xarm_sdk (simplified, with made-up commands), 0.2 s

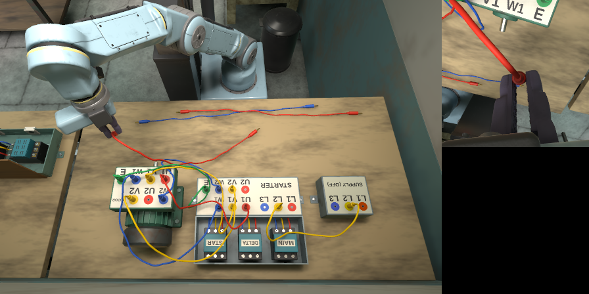R -237 -484 272, 8 -18 -98, -89 -46 1, 10. Base. Camera 13 -753 779, -3 40 -92, 100 -1 -4
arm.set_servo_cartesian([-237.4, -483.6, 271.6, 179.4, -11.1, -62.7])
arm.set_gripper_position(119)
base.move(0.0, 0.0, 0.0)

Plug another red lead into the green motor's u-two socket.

arm.set_servo_cartesian([-222.9, -515.2, 276.3, 179.7, -17.4, -69.3])
arm.set_gripper_position(0)
